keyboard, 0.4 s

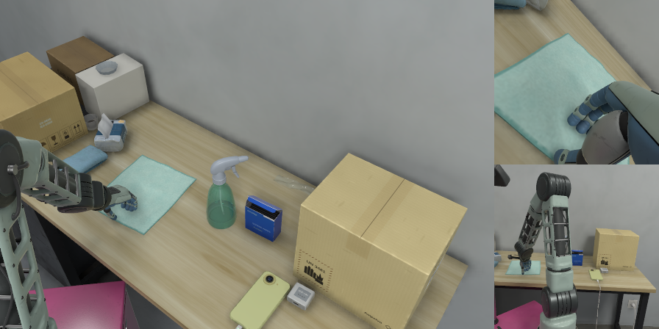R -349 962 824, 1 100 4, 50 -4 86, 29, tips 13 18 105, 18 60 106, 3 60 106, -11 60 102, -24 62 92. Camera 976, 0 69 72, 100 0 0

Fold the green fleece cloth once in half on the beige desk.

> x13 thumb 0 2 0 index 0 -8 0 middle 0 -8 0 ring 0 -8 0 little 1 -8 0
